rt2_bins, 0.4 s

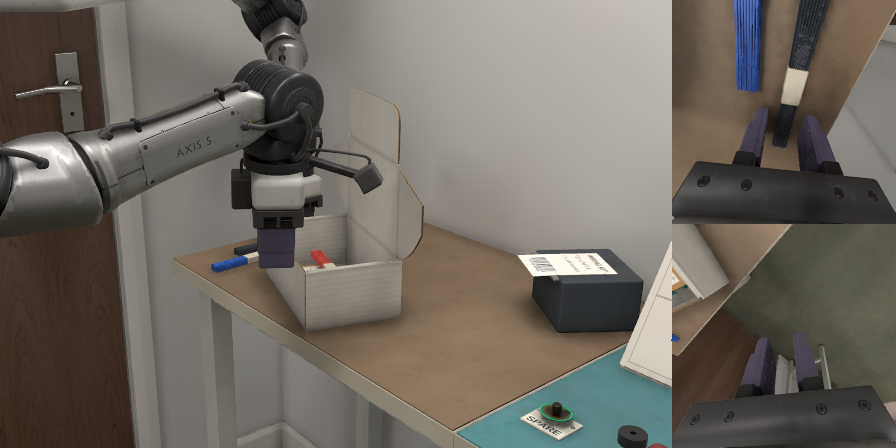R 340 -235 164, -5 11 -99, 23 -96 -12, 22. L 283 241 19, 0 0 -100, -70 71 1, 35. Base. Camera 497 -1054 480, -10 94 -32, 99 11 0

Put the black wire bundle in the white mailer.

0 128 128 128 128 128 128 194 128 128 127 128 128 130 223 128 128 128
